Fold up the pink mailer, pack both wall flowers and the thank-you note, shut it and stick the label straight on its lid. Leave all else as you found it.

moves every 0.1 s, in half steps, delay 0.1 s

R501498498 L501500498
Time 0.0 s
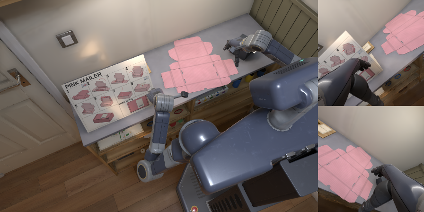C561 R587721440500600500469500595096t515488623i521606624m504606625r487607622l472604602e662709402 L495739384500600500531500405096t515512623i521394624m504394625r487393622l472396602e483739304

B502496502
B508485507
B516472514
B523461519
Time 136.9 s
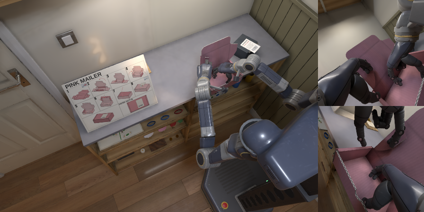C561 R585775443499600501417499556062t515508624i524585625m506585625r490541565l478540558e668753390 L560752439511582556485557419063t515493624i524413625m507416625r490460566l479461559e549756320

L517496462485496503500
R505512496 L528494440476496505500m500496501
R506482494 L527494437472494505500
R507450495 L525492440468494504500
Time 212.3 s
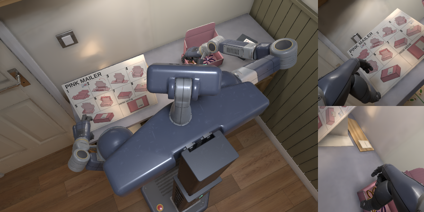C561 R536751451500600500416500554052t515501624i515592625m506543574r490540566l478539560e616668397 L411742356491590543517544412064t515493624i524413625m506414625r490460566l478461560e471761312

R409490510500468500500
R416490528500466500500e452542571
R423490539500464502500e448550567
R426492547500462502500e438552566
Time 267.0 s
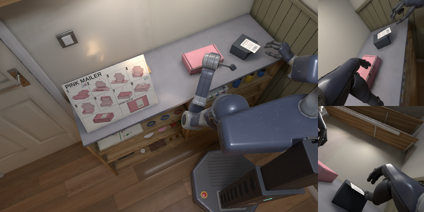C561 R651753475435543562469410529026t515526624i523567625m506568625r490540566l479539560e720705384 L568745439502600507463507407096t515512623i523394624m506394625r490460566l478461560e534752365

R452528539
R458510537e454514539
R470500525
R487496511
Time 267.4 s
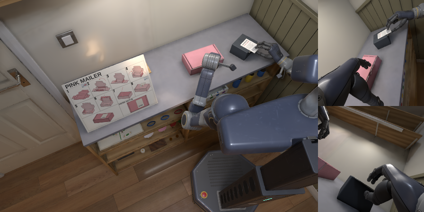C561 R643759482433540563471409528026t515526624i523567625m506568625r490540566l479539560e709715391 L568745439502600507463507407096t515512623i523394624m506394625r490460566l478461560e534752365

hold
R500498498
hold
hold
hold
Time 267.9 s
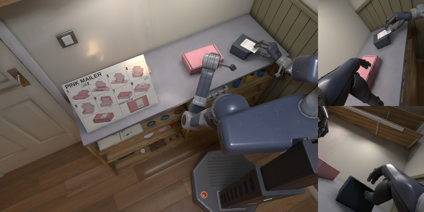C561 R642759484434541563471409528026t515526624i523567625m506568625r490540566l479539560e708715393 L568745439502600507463507407096t515512623i523394624m506394625r490460566l478461560e534752365

hold
Rt500506500i500495500m500495500
hold
Rt500506500i500495500m500495500
Rt500505500i500494500m500495500
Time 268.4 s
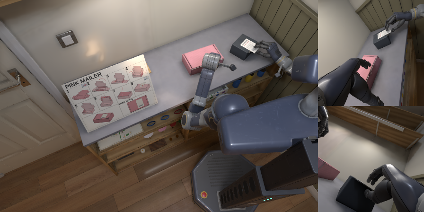C561 R642759484434541563471409528019t515530625i524563626m506564625r490540566l479539560e708715393 L568745439502600507463507407096t515512623i523394624m506394625r490460566l478461560e534752365

Rt500504500i500495500m500495500
Rt500505500i500494500m500495500
Rt500505500i500494500m500495500
Rt500505500i500494500m500495500
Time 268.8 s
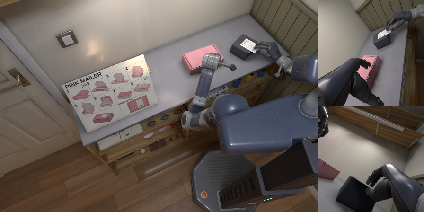C561 R642759484434541563471409528006t515536625i524557626m506558625r490540566l479539560e708715393 L568745439502600507463507407096t515512623i523394624m506394625r490460566l478461560e534752365

Rt500505500i500495500m500495500
Ri500498499m500495500
Rt500506498i499496498m500499499r500500499l500500499
Rt501511495i498493497m500497497r500500497l500500497
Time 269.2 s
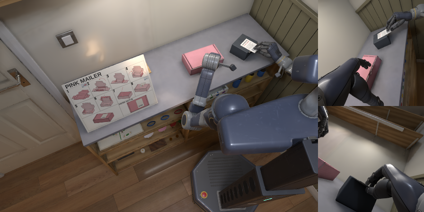C561 R642759484434541563471409528000t515539625i524553626m506554626r490540566l479539560e708715393 L568745439502600507463507407096t515512623i523394624m506394625r490460566l478461560e534752365

Rt501515494i498491497m500495496l501500497
R500500498t501512495r500500497
Ri498490496m499494497r500500497l501501497
Rt501512495
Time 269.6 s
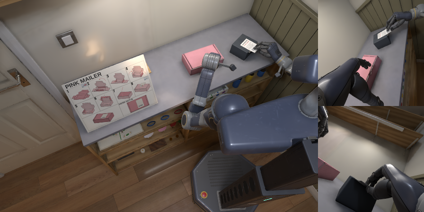C561 R642759484434540563471409528000t515541624i524553626m507553625r490540563l479539557e708715393 L568745439502600507463507407096t515512623i523394624m506394625r490460566l478461560e534752365

Rr500500497
Rr500500497l500500498
R500494496
R500486496m500495498r500501497l500500498
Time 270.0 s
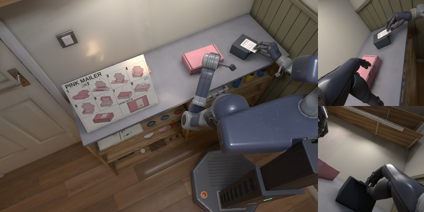C561 R642759484434540563471408528000t515541624i525552626m506553624r491540560l479540554e708715393 L568745439502600507463507407096t515512623i523394624m506394625r490460566l478461560e534752365

R503472494
R509458489
R516440482t502512496i497493497r499501499l500501499
R522430478e542452478
